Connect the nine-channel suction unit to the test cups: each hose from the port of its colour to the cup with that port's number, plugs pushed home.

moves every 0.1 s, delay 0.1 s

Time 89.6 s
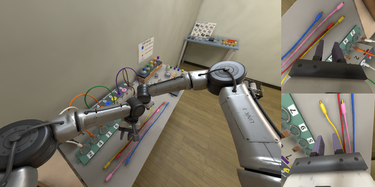C547 R516633348516595527573507432027e581554323 L485628293471584454405468501027e436564267

R536507512512498487500e517513500 L507511486486512495500e514505504
R535507512512498488500e518514499 L507511486486511496500
R535507512512497488500e518514498 L507511486486511496500e511514505
R536507512512497487500e518515498 L507511486486512495500e515507504
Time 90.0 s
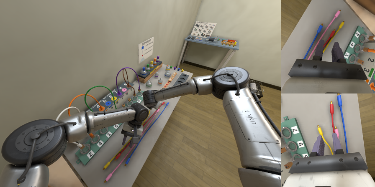C547 R532636354530585544577505436027e589559323 L488633287468575442406477524027e441567269

R536507512512497487500e518516497 L507511486486512495500e515507505
R535506512511498488500e517517497 L507511487486511495500
R531506510510498489500e518516496 L506510488487510496500
R526505509509498491500 L505509490489509497500
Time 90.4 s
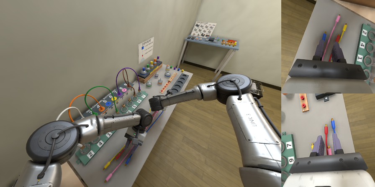C547 R547639359543569558580502440027e597567322 L491638281462565434410492543027e447572270

R519504506507498493500 L503507492493506498500
R512501504505499496500 L502503495496504498500
R506501502502500498500 L500502498497502499500
R503501501501500499500
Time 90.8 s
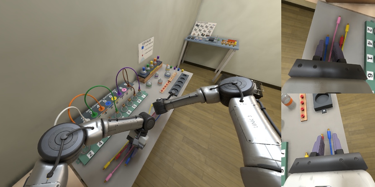C547 R554640362547559566581501442027e601569321 L493640278459559431414500551027e449576271

L500500500
hold
hold
R503505505500500500493e504508499 L498503495500501500493
R506510510e507514498 L495507490
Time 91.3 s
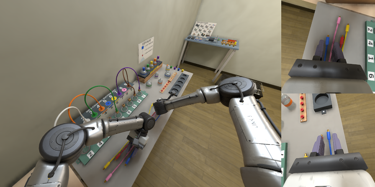C547 R555640362547559566581500442027e601569321 L493640278459559430414500551027e450577271

R508515510e505514498 L493511486e493503499
R507516510500499499500 L493513486500501500500e492504498
R506514508 L495511490
R504512505 L496510494
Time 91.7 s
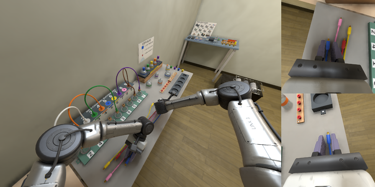C547 R557646366547559566582500442020e603575320 L490644273458559431415500552020e447578270

R502507502 L499505497500499500500
L500503498
L501505499
L500508499
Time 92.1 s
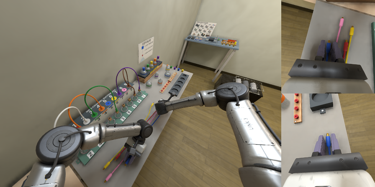C547 R558649368547558566582500442019e602576320 L489647271458559431415500552020e445580270

L500506500
hold
hold
R500501500500500500481 L500501500501499500480
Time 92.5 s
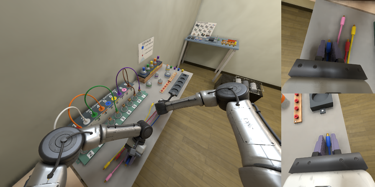C547 R558649368547558566582500442019e602576320 L489649271458559431415500552020e446582270

hold
hold
hold
L499501500500500500500
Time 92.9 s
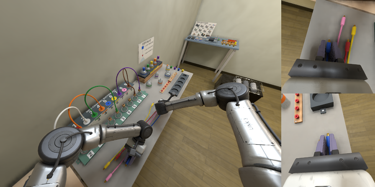C547 R558649368547558567582500443012e602576320 L490649271459559431414500551014e446581270

hold
hold
hold
R501499499497501503500 L500499500503500499500
R500496499495501506500 L500496500507500498500
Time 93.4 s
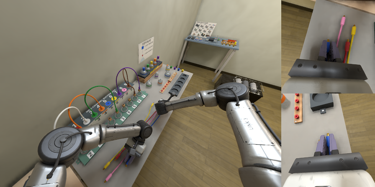C547 R558649368547558567582500443012e602576320 L489649271459559430414500551012e445582270

R499492498494502509500 L501492500511500497500
R499489498492502512500 L501488500514500496500
R499487498490502514500 L500487501515500495500
R499486497490502515500 L501486501516500494500
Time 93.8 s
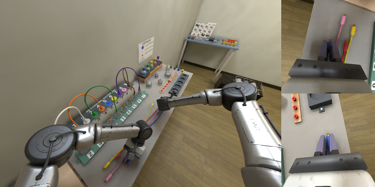C547 R558646367540570559580505440012e608574318 L490646271461570440414496551012e441576269

R498486496490503515500 L501486501517500494500
R498486497489503515500 L501485501517500494500
R498485497489503515500 L501485501517499495500e486474493
R499485497489502515500 L501485502517499495500
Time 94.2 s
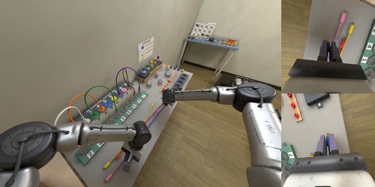C547 R557640366525585546576512436012e616571315 L490640271467586460414490549012e434566266

R498485497490502515500 L501485502517500494500
R498485497490503516500 L501484501517500494500
R496486495490504515500e512496492 L502485502517498495500
R495486493490505515500e510495493 L504487504516497495500
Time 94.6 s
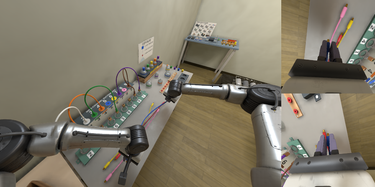C547 R557633364506595531570518431012e623570311 L490633272475595483412485545012e429557263

R493488490490506514500 L505488506516495495500
R492490488491508514500 L506489507516493495500
R491490486491509514500 L506489507516492495500
R491490486491509514500 L506490508515492494500
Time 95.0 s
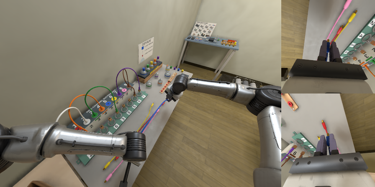C547 R553628360486598516557521421012e628570307 L493628274482598508407481532012e426550260

R489490486491509513500 L505489509515492494500
R487490487491509513500 L503489510515492495500
R479490492491510513500 L497490514514491495500
R472492497491511512500 L490490520513490495500
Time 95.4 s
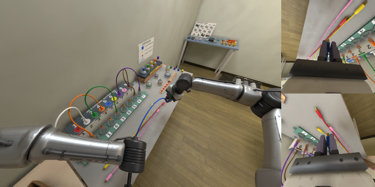C547 R549624354470595507544520412012e630570305 L494624278487596526403482519012e425548259

R460494504493512511500 L479491528512489496500e481496488
R451495509494512510500e471498520 L470492533511489496500e477498485
R447496512494512508500e465496523 L465492535510490496500e474501483
R447496514494512507500e462498522 L464493536509490496500e475504484
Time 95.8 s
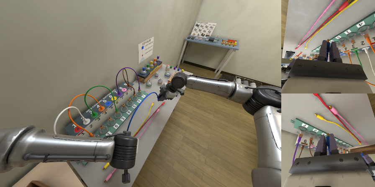C547 R533621355456590502525514404012e622570311 L486619289488590541401487500012e418546254

R447498514494512507500e461501520 L464494536508489496500e479506486
R447497514495512507500e460502518 L464494536508489496500e481506487
R450499513495511506500e461502515 L465495539508490497500e486507491
R455502511496511506500 L468496542507490497500e491507495
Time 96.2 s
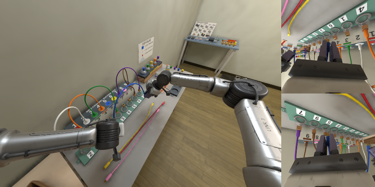C547 R508620361447584503504506400012e601570321 L469616306485585551402494481012e407549247

R464505509497510505500 L474499546505491498500
R473508506498509503500 L479501547503492498500
R479508504499507502500 L483503547502494499500
R482508503499505501500 L484503545502496499500e513510513
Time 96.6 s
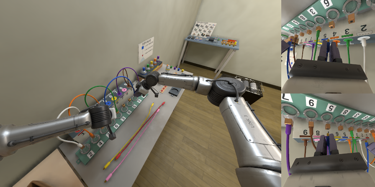C547 R494622364442582506491501400012e592572323 L458616323482582554405498470012e407552248

R484507503499504500500 L487503542501497500500e515508513
R486507503 L488503539501498500500e515510513
R489506502 L491505530e513511512
R492506501501501500500 L494505521e509509508
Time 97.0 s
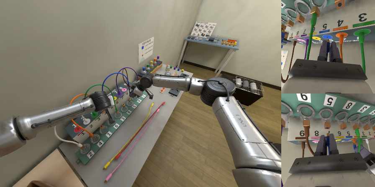C547 R487625365442581508485500401012e585573324 L451617341479582554406499465012e413557254

R496507501 L498507511500500500500e507506506
R499508500 L500508505
R500506500 L500506502
R499504500
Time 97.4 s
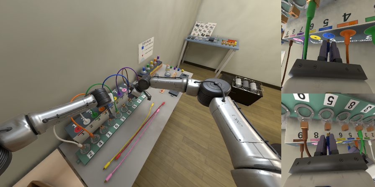C547 R485628365443581510484501401012e583574325 L449620347479581554407499464012e416560256

R499501500 L500501500
hold
hold
hold
R500501500499500501500 L500502500
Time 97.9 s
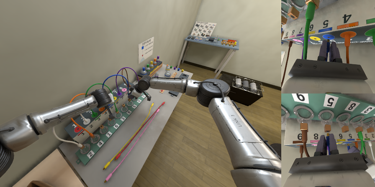C547 R484629365443581510484501401012e582575325 L449621347479581554407499465012e416561256

R500502500 L500504500501499501500
R500503500 L500504500
R500503499500499501500 L500504500500500500500
R500504499 L500504500
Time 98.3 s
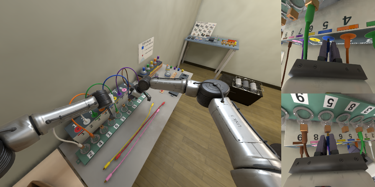C547 R484630365442581509484500401012e583576325 L449623347478581555407499464012e416561257

R501505499500500500500 L500505499
R501507499500500499500 L500506499499500500500
R501507499 L500507498
R501506499499500499500 L500506498
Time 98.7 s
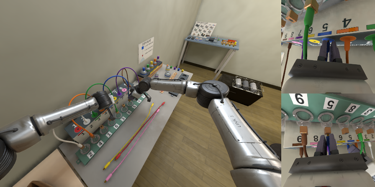C547 R484631365441580509485500401012e583577325 L449624347478581554407499464012e416562257

hold
hold
R501508498500500498500 L500507498498500499500
R502510497 L500510497
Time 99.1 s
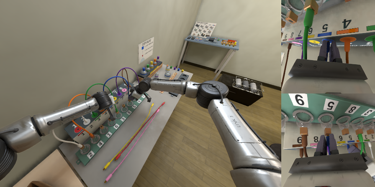C547 R484632365441580508485499401012e583577324 L449625347478581555407499464012e416563256

R502512496499500497500 L501512496497500499500
R503514495 L501513495
R502512496 L500511496
R502509496 L500509497
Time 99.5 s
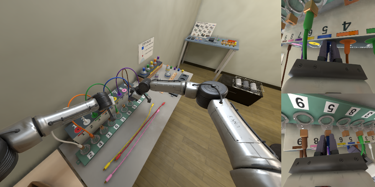C547 R485633365442581509485500401012e583578324 L449626346479582554407500464012e416564256

R501503498500500499500 L500503498500500501500
R500498500500500501500e500497500 L500498500501500501500
R500497500 L500497500
hold
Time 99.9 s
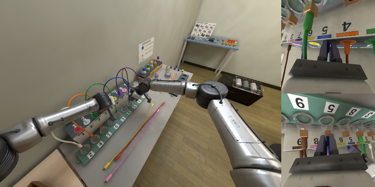C547 R485633365442581509485500401012e583578325 L449626347479581554407500464012e416564257

hold
R500499500500500500511 L500499501501500501511
R500500500 L500501501
R500501500
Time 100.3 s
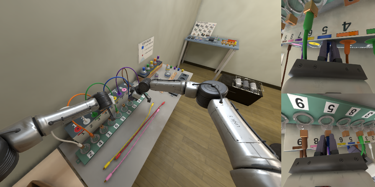C547 R485633365442581509485500401012e582577325 L449626347478581554407499464013e416564257

L500502500500500500500
hold
hold
hold
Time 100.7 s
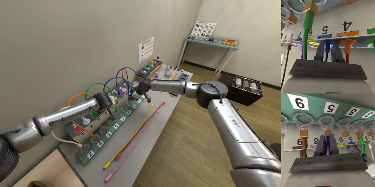C547 R485633365442581509485500401022e582577325 L449626347478581555407499464023e416564257

hold
hold
R507495499 L502496492
R514489497 L506491483499500500500e494486494
R518486497501498497500 L510486473496502501500
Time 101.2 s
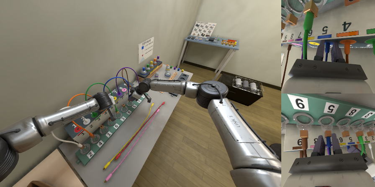C547 R485633365442581509485500401023e583577324 L449625346478581554407499464023e415563256

R517487497503496494500 L514484465492504502500
R514488497504494492500 L517485460488506502500
R512492496505494490500 L521489460485507502500e501480496
R510495495505494490500 L525494468483508502500
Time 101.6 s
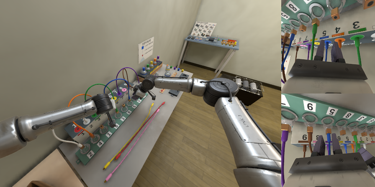C547 R493627364447584509490504401023e589572324 L455619332479586547405494469023e412555253

R508497494505494490500 L527497476483508503500
R507500495504494490500 L528500481483508503500
R505500494504494491500 L529500483483508503500
R505500494504494491500e496490500 L528500484483508503500
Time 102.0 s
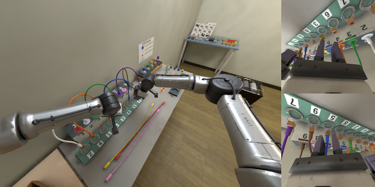C547 R496626362459590511500513401023e589568324 L466617321481594528403485483023e417551255

R506500495504494490504e494487500 L527500484483508502504
R507501495505493490500e495490500 L523502483484508502500
R508502495506493489500 L518504482484508503500
R510504496506492487500 L511506482484508503500
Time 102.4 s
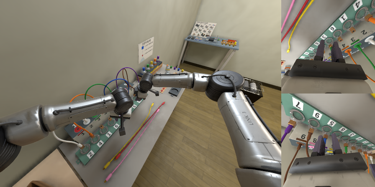C547 R499626359471594515512519402023e587563324 L478618314480598506402480500023e427551260

R510505497506491486500 L505508481485507502500
R511507499507491486500 L497509482487506502500
R511508499507491486500 L494511481487506502500
R512508499507491485500 L493511482487506502500
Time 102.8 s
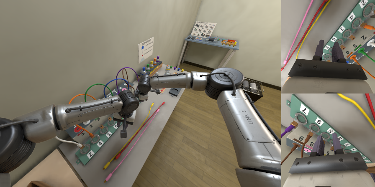C547 R503628358487597522528524407027e584561324 L481621306476596487404478515027e430554263

R511507500507491485500 L493511482488506502500e500505501
R511507500507491486500 L492511482488506502500
R511507499507490486500e490492500 L493511482488506502500
R511507499507490486500 L493511482488506502500
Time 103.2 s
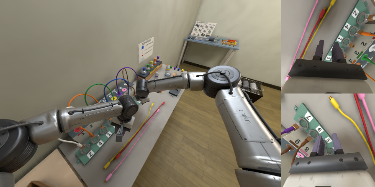C547 R508631358504595531546526415027e580559324 L478625298472592472406479528027e429557263

R511506500507491486500 L493510482488506503500
R511506500506491486500 L493510482488506502500
R511506500507491485500e493503501 L493510482487506502500
R511507499507491485500e495510502 L492510483487506502500
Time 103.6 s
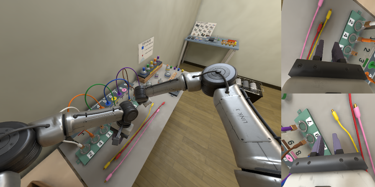C547 R513634358518589543562523425027e577557324 L475630290466585459410483539027e429562264

R511507499507491486500e498512502 L492510483488506502500
R511506500507491486500e499512502 L493510482488506502500e505504502
R511506500507491486500e496509501 L493510483488506502500e507498503
R510505500507491486500e496509501 L493510483488506502500e507500503
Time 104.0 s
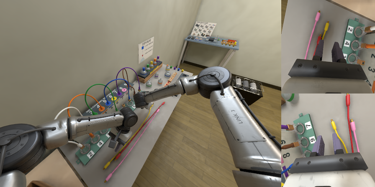C547 R518637358529578555576516437027e575561324 L472634283460575447414489550027e430565264

R509506500507491486500e498510501 L492509483488506502500
R509506499506492487500e498509501 L493508485489506502500
R508504499505493489500e500509501 L494507487491505502500
R505503500504495492500e501510501 L496505491494503501500
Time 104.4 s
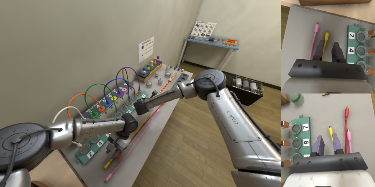C547 R522639358536565567586505449027e574564325 L468638276453564439419497559027e431567265

R503503500503497495500e502508500 L498504494496502501500
R501501500 L499502497
R501500500500499499500 L500501499499500500500
hold
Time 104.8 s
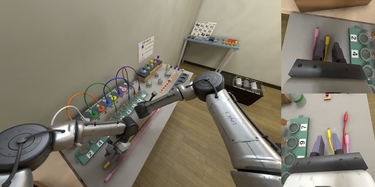C547 R524638358537559572589500454027e575566325 L467638273450559437421500562027e432568265

hold
hold
R503505506 L495505495500501500500
R506511512501501500500 L491511490
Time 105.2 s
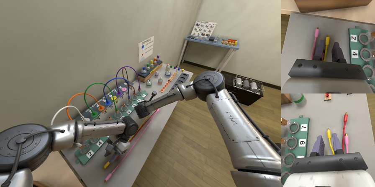C547 R524638358537559572589500454027e575566325 L467638273450559436421500562027e432568265

R508516514e504516501 L489515488
R507517512e507521500 L490516489500501500500
R506516510e506516500 L492516492
R505514506e502512500 L495514494e497509499
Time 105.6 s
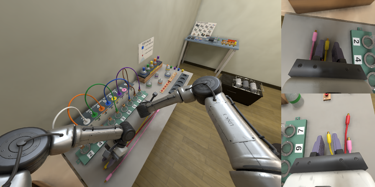C547 R526645363538559572588501453027e576572325 L463645268449559437422500563027e428571264

R502505503500500500500 L498505498
R500502502
hold
R501502501500500500473 L500502500500500500473
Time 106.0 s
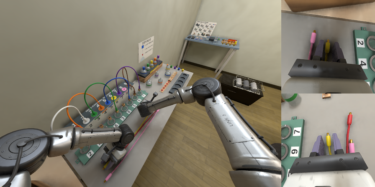C547 R527647365538559572588500453027e577574325 L462647267449559437422500563027e428572264

hold
hold
hold
hold
hold
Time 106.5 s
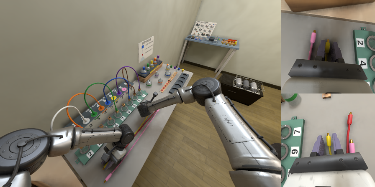C547 R527647365538559572588500453022e577574325 L462647267449558437422500563015e428572264

hold
hold
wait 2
R501500500498501502500 L500499500503499499500
R500497499496502505500 L501497500506499497500
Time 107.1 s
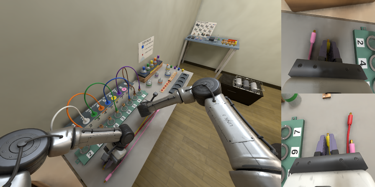C547 R527647365538559572588500453012e577574325 L462647267449558437422500563012e428572264

R500493498494503509500 L501492500509498495500
R499489498492503512500 L501489501511498494500
R500487498491504514500 L501488502513497493500
R500487497490505515500 L502487501514497492500
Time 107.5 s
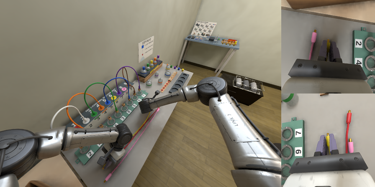C547 R527644364532571563586508449012e585571324 L462644267455571445421496561012e421566260

R500488497489505515500 L502486501515497492500
R499487498489505515500 L502486501515497492500
R499486498490505514500 L501487502514497492500
R499486497490505514500 L501486502514497492500
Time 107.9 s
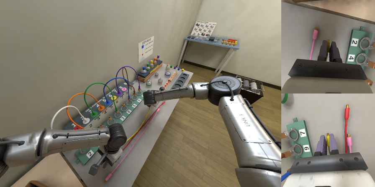C547 R527639363520584551580516442012e592570323 L463638267465584459418493557012e414561255

R499486497490505515500 L501486502514497492500
R499486497490505515500 L502486501514497492500
R499487497490505515500e515497495 L503486502514497492500
R498487496490506514500 L503487503514497492500
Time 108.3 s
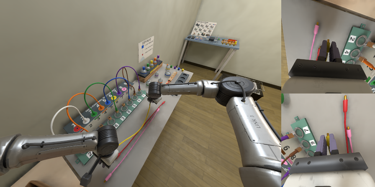C547 R527633362505593536571522433012e600569321 L464633268476594477415491551012e406556248

R496488493491507514500 L503488505514497493500
R495490490491508514500 L504489507514497493500
R494491489492510514500 L506490508513496494500e492494490
R493490489492510513500 L507490509513496494500e495494492
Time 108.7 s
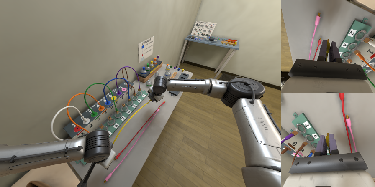C547 R525628359488597523558526423012e606569319 L465628270487599497411490545012e401553242

R493490488492510513500 L507490509513496494500e494496492
R492490488492510513500 L507491509513496494500e494498493
R491492489492511513500 L506491510513496494500
R489491490492511513500 L504491512512496494500
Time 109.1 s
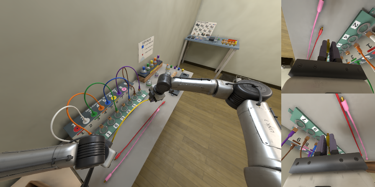C547 R522623354472595515541525412012e611570317 L468623274495599516408489538012e398551238

R483491490493512512500 L500492516512496494500
R478491492493513511500e496499502 L497494520511496494500
R472492494494514510500e490499505 L493495525510495495500
R467492496494515509500e482498508 L490495529509494495500
